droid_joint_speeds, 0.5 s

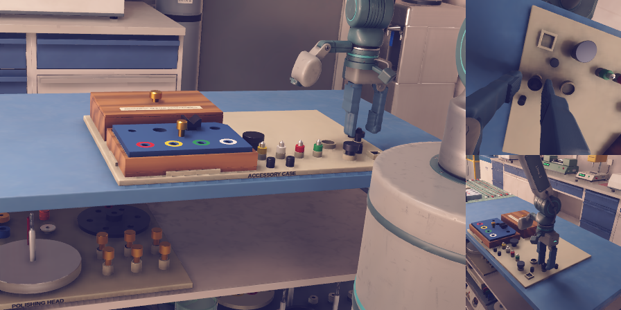R joints -16 37 115 0 28 -8, 501 135 48, 0 0 -100, -39 92 0, 39. Torso joints 236. Base. Camera -906 343 455, 94 2 -33, 5 -100 8

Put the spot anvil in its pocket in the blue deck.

[0.01, 0.04, -0.01, 0.00, -0.03, -0.01, 0.57, 0.000, 0.000, 0.000, 0.000]
